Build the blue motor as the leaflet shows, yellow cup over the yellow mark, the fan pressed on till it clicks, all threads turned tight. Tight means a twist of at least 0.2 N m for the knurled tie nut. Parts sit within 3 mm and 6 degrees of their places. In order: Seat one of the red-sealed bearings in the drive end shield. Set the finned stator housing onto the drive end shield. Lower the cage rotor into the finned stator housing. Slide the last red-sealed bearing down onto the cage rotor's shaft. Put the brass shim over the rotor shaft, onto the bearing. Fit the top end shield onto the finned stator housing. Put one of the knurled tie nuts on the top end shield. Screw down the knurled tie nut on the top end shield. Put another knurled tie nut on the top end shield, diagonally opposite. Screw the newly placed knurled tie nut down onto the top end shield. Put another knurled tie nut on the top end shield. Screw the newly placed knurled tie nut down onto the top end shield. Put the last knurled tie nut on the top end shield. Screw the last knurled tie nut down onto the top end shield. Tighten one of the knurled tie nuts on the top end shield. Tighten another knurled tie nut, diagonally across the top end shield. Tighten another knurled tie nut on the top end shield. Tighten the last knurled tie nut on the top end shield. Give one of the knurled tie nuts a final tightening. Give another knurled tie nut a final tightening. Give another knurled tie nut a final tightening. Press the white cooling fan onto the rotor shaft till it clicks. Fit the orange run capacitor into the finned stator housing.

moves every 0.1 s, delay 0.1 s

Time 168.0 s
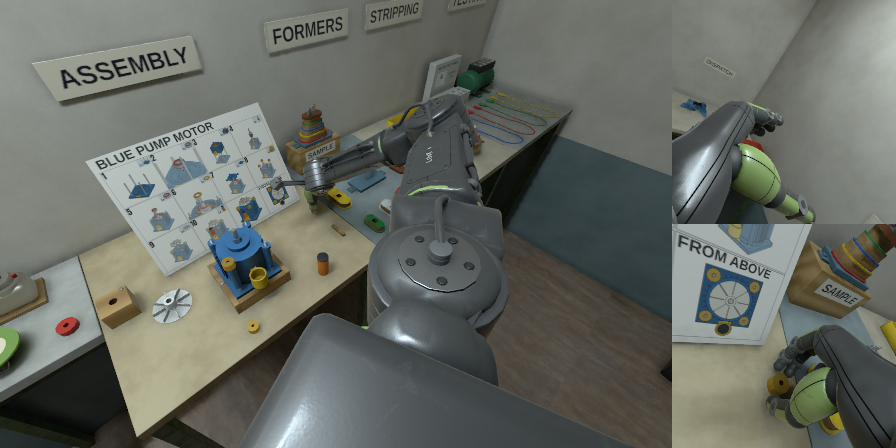C545 R480645417497600508484492598027t515525624i524568625m506567625r490541566l479539559e541556358 L372504197424517563565529570096t515512623i521394624m504394625r487393622l472396602e444524114 E435545

Rt500504500i500495500m500495500
Ri500495500m500495500
Rt500501500i500495500m500499500
Rt500499500i500495500
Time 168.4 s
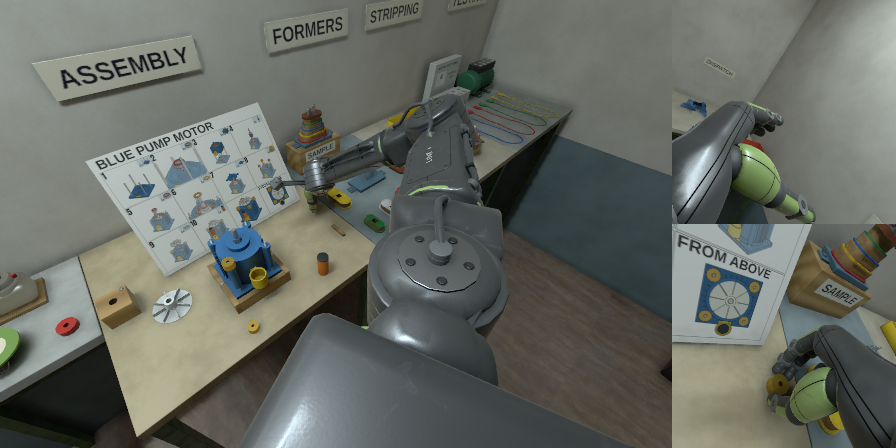C545 R480645417497600508484492598020t515528624i524562626m506563626r490541566l479539559e541556358 L372504197424517563565529570096t515512623i521394624m504394625r487393622l472396602e444524114 E435545

Rt501504499i500498499m500497499
Rt501513497i499496498m500494498r500500498l500500498
Rt502515496i499496498m500493497r500500497l501500497
Rt501515496i499494498
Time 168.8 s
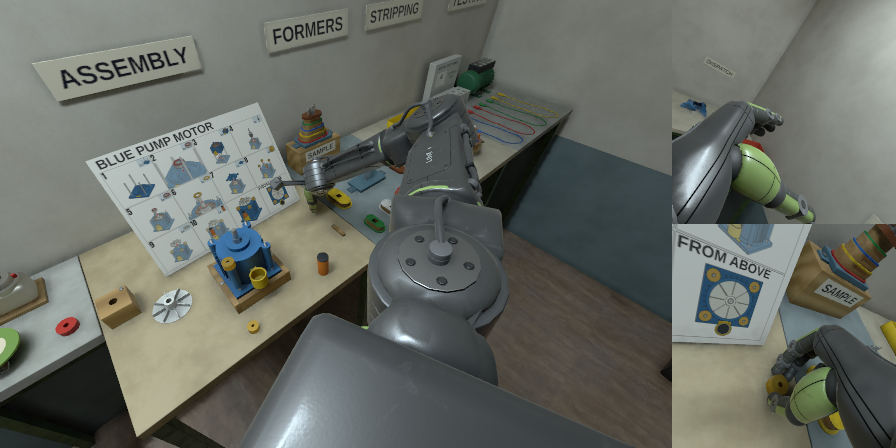C545 R480645417497600508485492598018t515529624i524561625m507562625r490541565l479539559e541556358 L372504197424517563565529570096t515512623i521394624m504394625r487393622l472396602e444524114 E435545

Rt501515496m499493497r500500497l501501497
R500499499i498493498r500500497
Rl500500498
Rr500500497l500500498
hold
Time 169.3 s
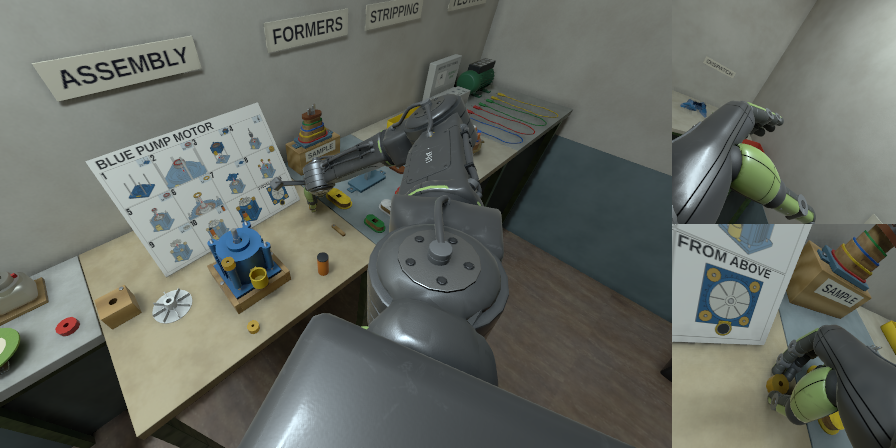C545 R480645417497600508485492598017t515530624i523561625m506562625r491540560l479540555e541556358 L372504197424517563565529570096t515512623i521394624m504394625r487393622l472396602e444524114 E435545

Rr499501497l500501498
hold
hold
Rr500501498l500501498
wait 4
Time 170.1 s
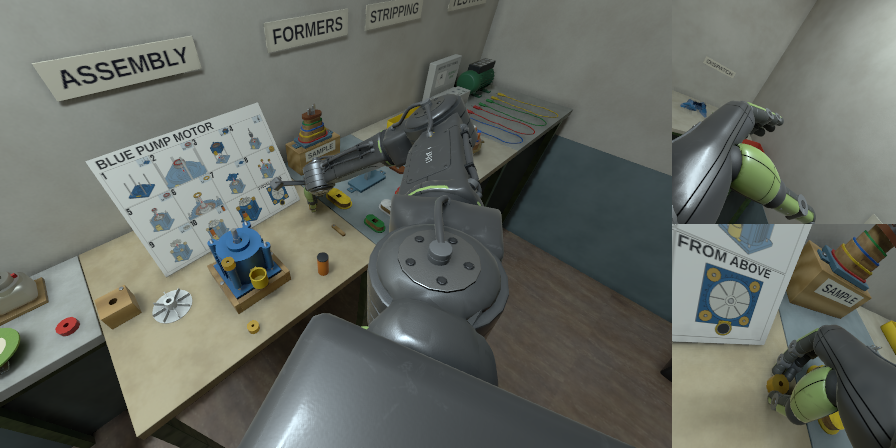C545 R480645417497600508485492598017t515530624i523561625m506562625r490542556l478542551e541556358 L372504197424517563565529570096t515512623i521394624m504394625r487393622l472396602e444524114 E435545

R501499499
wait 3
R499495498500495499500
R497490495500489499500
R493485490500479499500
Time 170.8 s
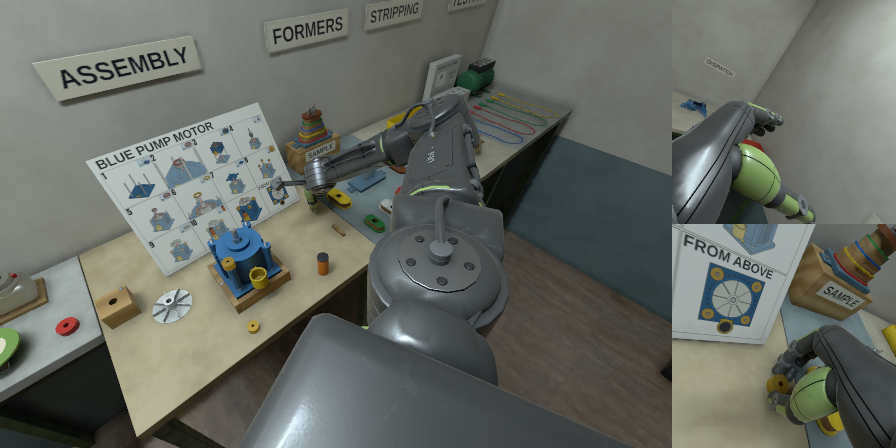C545 R479643416498600507477492597017t515530624i523561625m506562625r490542556l478542551e543555357 L372504197424517563565529570096t515512623i521394624m504394625r487393622l472396602e444524114 E435545

R491482487499470498500
R491484487499468497500t500514496r500501500
R492487488500470498500t500516495i499492497m500492497
R492490488500472498500t500518494i499491497m500491496
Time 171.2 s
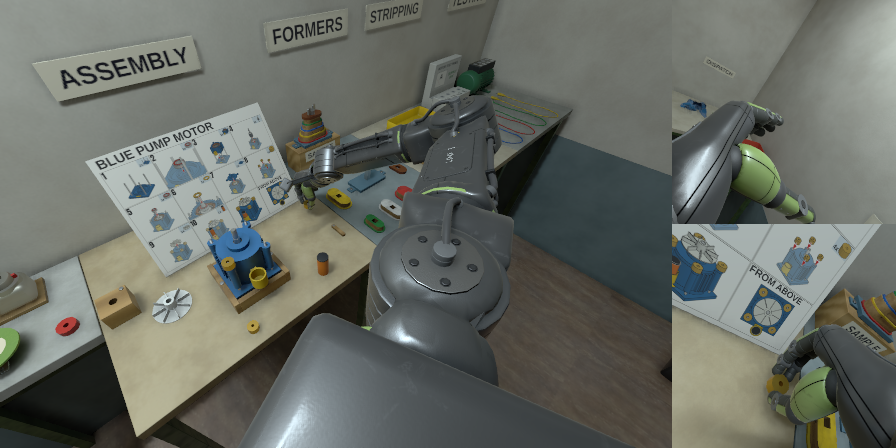C545 R475637411498600506437494577017t514530624i523561625m506562625r490542556l478542551e550554355 L372504197424516563565529570096t515512623i521394624m504394625r487393622l472396602e444524114 E435545

R493490489499473498500t501520494i499490497m500490496
R493490489499473498500t502520493
R493490490500474498500
R492491489500473498500
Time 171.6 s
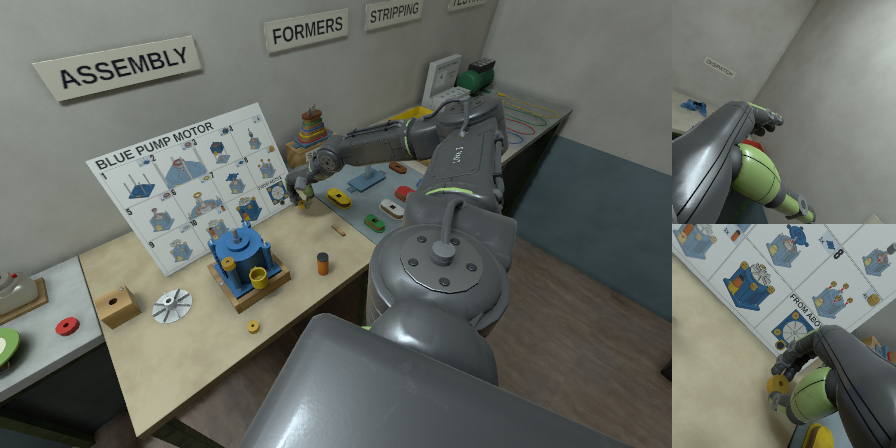C545 R473634407498600506414495552016t514530624i524560625m506562625r490543556l478542551e551554354 L372504197424517563565529570096t515512623i521394624m504394625r487393622l472396602e444524114 E435545

R491489487499470498500
R490488486498467498500
R488487484498463498500
R487485482498458498500
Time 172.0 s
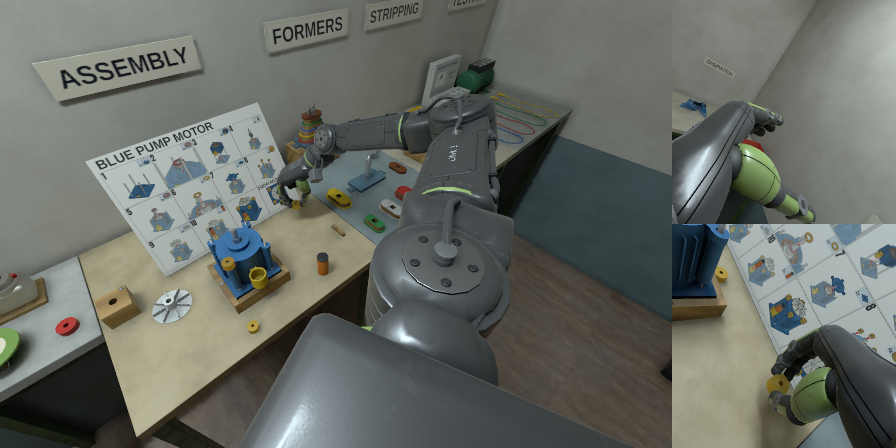C545 R469630402499600505400499509016t514530624i524561625m506562625r490543556l478542551e548554356 L372504197424516563565529570096t515512623i521394624m504394625r487393622l472396602e444524114 E435545

R486483481498454498500
R486483481498454499500e461496510 Le500500499
R486484480498453498500e456495509
R486483481499453498500e453496506
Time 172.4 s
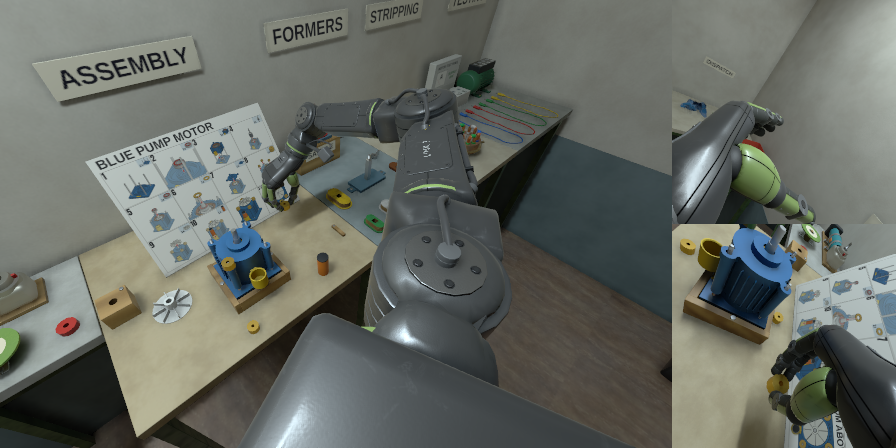C545 R463623394499600503417501445016t514530624i524561625m506562625r490543556l478542551e535554359 L372504197424517563565529570096t515512623i521394624m504394625r487393622l472396602e444524114 E435545

R487484481498453498500e451497504
R487483480498453498500
R487484480499453498500t503519494i498490496m500489495
R488484480498453498500
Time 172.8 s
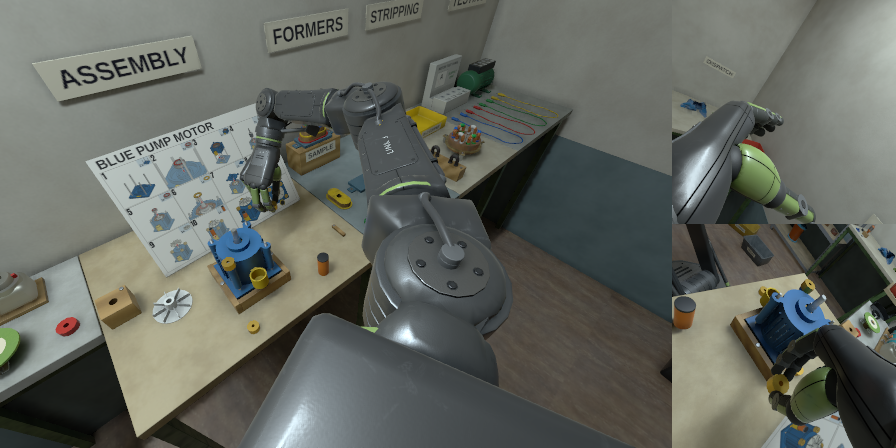C545 R457616384500600501482501402016t514530624i524561625m506562625r490543556l478542551e511552361 L372504197424517563565529570096t515512623i521394624m504394625r487393622l472396602e445524114 E435545

R488484481498454498500e458494493
R487484481498454498500e462491491
R488484481497454499500e468490491
R488484481496454499500e471490491
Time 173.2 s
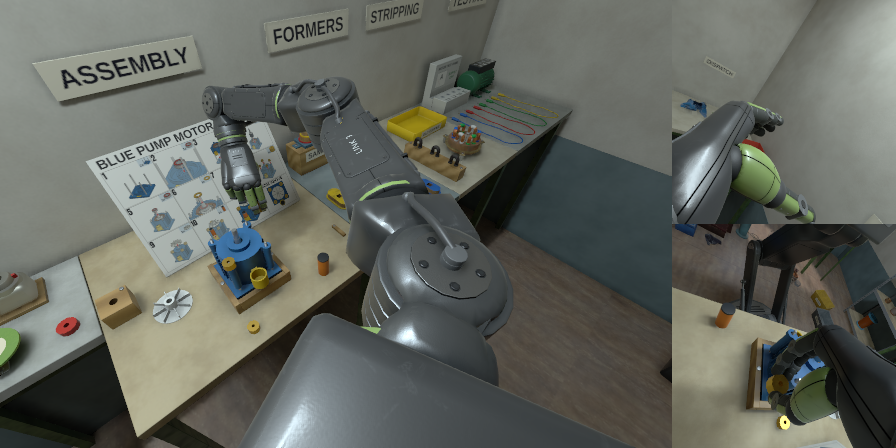C545 R452610377501600499542499409016t514530624i524560625m507562625r490543556l478542551e498549358 L373504197424517563565529570096t515512623i521394624m504394625r487393622l472396602e445524114 E435545

R488486482497457499500e474485491
R489494485497462499500e479488491
R493502489497471499500e486494493
R497509493498484499500t503520493
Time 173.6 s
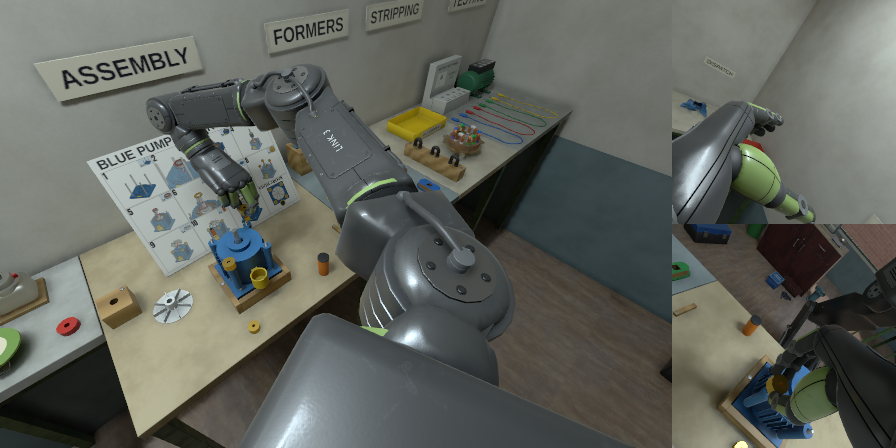C545 R447607369504600496588494453016t514530624i524560625m507562625r490543556l478542551e487544354 L373504197424517563565529570096t515512623i521394624m504394625r487393622l472396602e445524114 E435545

R499510497499493500500
R501506499
hold
hold
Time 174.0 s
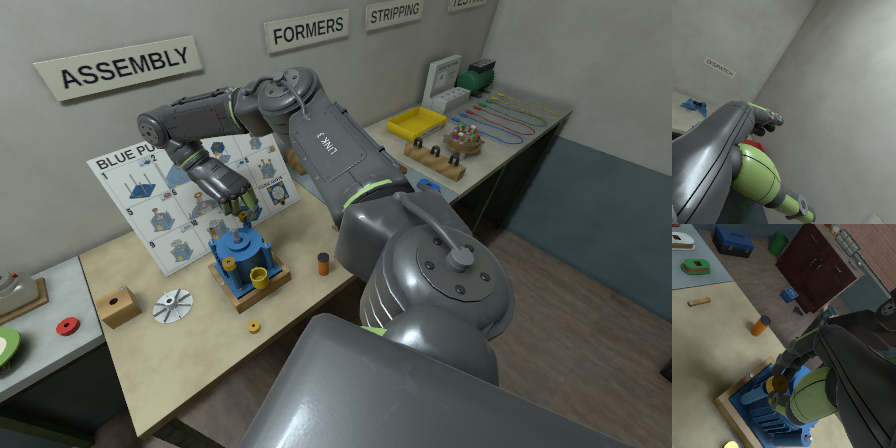C545 R446610368505600496591494459016t515530624i524560625m507562625r490543556l478542551e486545353 L373504197424517563565529570096t515512623i521394624m504394625r487393622l472396602e445524114 E435545

hold
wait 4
R502500500
R502501499
R502502499
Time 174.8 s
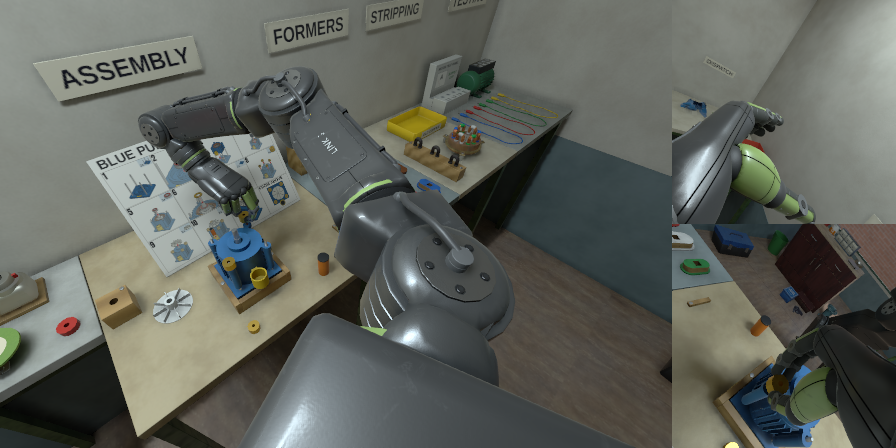C545 R447610368505600496591494459016t515530624i524560625m507562625r490543556l478542551e486545354 L373504197424517563565529570096t515512623i521394624m504394625r487393622l472396602e445524114 E435545

R502504499499500501500
R502505500
R502504500
R501502500
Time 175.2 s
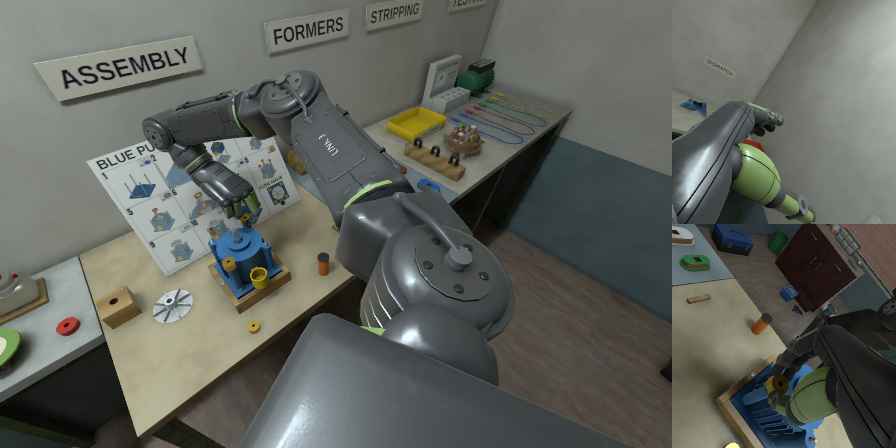C545 R447613368504600495591494459016t515530624i524560625m507562625r490543556l478542551e487546354 L373504197424517563565529570096t515512623i521394624m504394625r487393622l472396602e445524114 E435545

R501501499
hold
hold
R501500500500512499500
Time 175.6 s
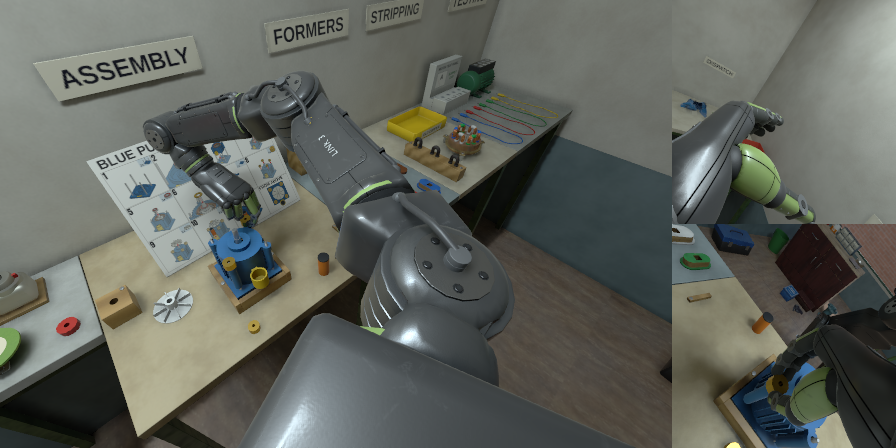C545 R447613368504600495591494459016t515530624i524560625m507562625r490543556l478542551e487546354 L373504197424517563565529570096t515512623i521394624m504394625r487393622l472396602e445524114 E435545

R500501500501525499500t504521493i498491497
R500501500501539500500e506506503
R501501500500549501500
R501501501500555500500
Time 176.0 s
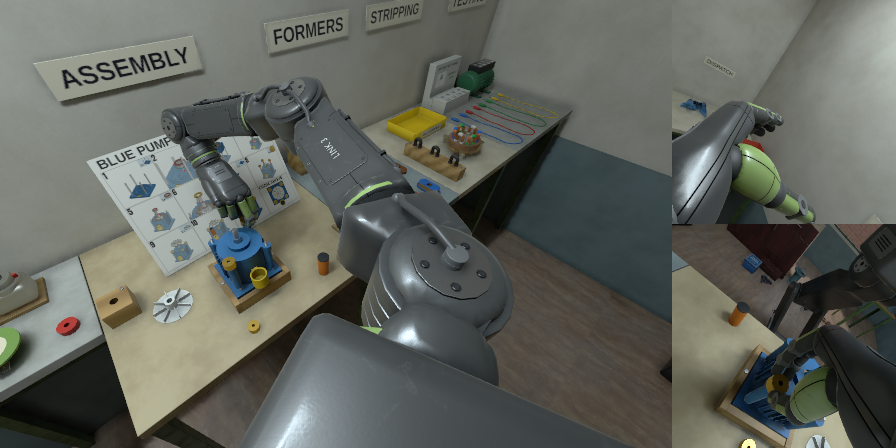C545 R447613368502600493557494418016t516530624i524561625m507562625r490543556l478542551e490549356 L373504197424516563565529570096t515512623i521394624m504394625r487393622l472396602e445524114 E435545

R502501501500556500500e542502513
R502501501500556501500
R502501500500556501500
R502501500500556501500e564498504
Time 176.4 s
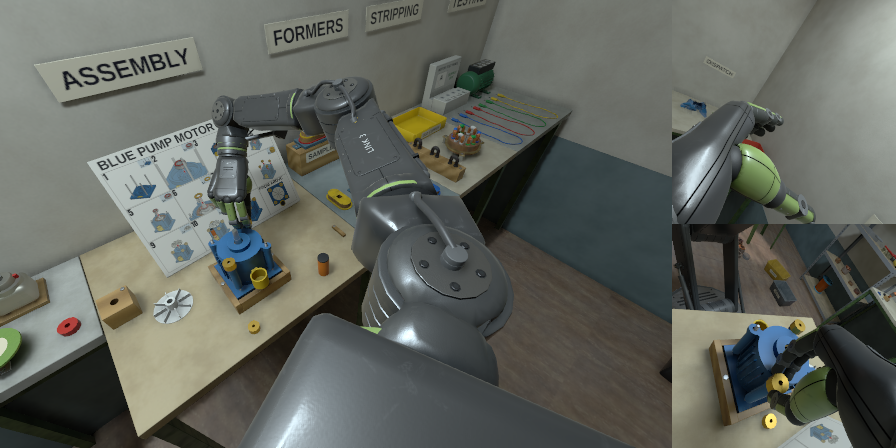C545 R447614369497600493489493401016t516530624i524561625m507562625r490543556l478542551e505550360 L372504197425516563565529570096t515512623i521394624m504394625r487393622l472396602e444524114 E435545

R502500500500556501500
R503501500500554500500t502519494i498489497
R503501500500552500500
R502501500500545501500
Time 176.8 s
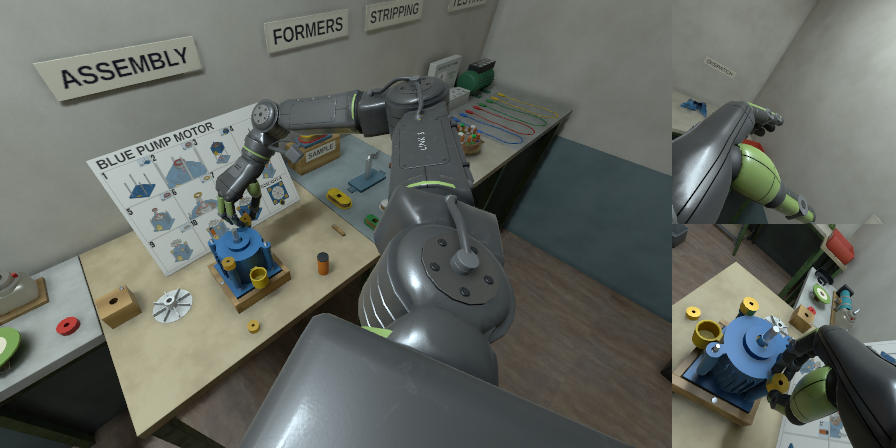C545 R447613369493600496420492440016t516531624i525561625m507562625r490543556l478542551e531549361 L372504197424516563565529570096t515512623i521394624m504394625r487393622l472396602e444524114 E435545

R502501499500537501500
R502501499500534501500
R502501499501533500500
R502501499501532500500
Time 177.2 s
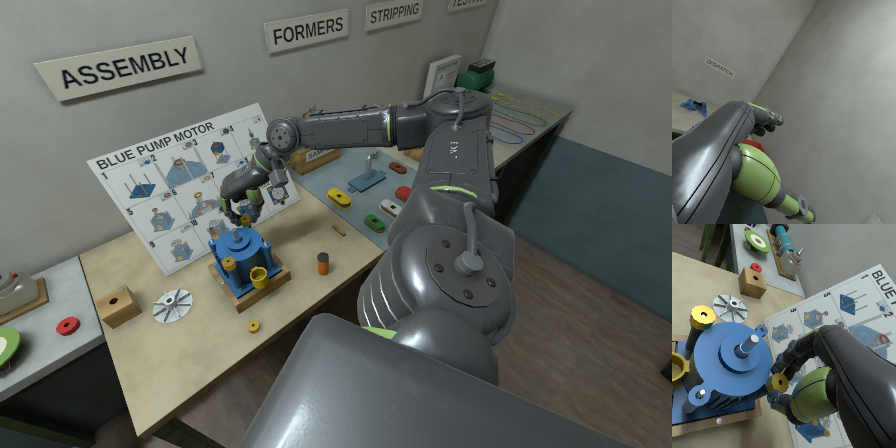C545 R447613369491600500401491492016t516531624i525561626m507562625r490543556l478542551e546553357 L372504197424516563565529570096t515512623i521394624m504394625r487393622l472396602e444524114 E435545

R502501499500531500500
R502501499500530500500
R501501499500532500500
R501501499500535500500
